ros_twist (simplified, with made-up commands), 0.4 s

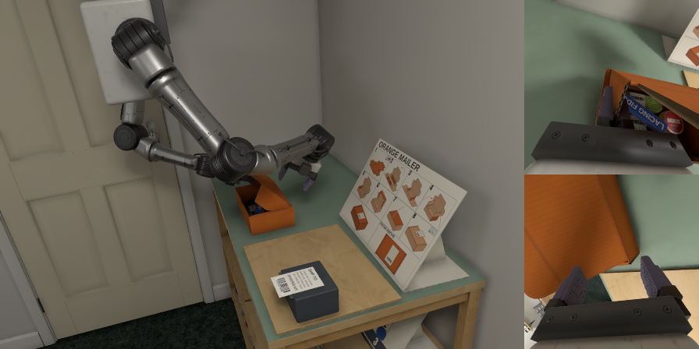R 437 -179 162, -45 28 -85, 84 -19 -51, 84. L 326 21 113, 90 3 -44, 5 -100 3, 2. Base. Camera 106 -1311 727, 18 89 -41, 97 -24 -10

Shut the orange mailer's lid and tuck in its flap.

right_twist: {linear: {x: -0.045, y: 0.112, z: -0.092}, angular: {x: 0.51, y: 0.37, z: 0.16}}
right_gripper: {position: 0.084}
left_twist: {linear: {x: 0.000, y: 0.000, z: 0.000}, angular: {x: 0.00, y: 0.00, z: 0.00}}
left_gripper: {position: 0.000}
cmd_vel: {linear: {x: 0.000, y: 0.000}, angular: {z: 0.000}}
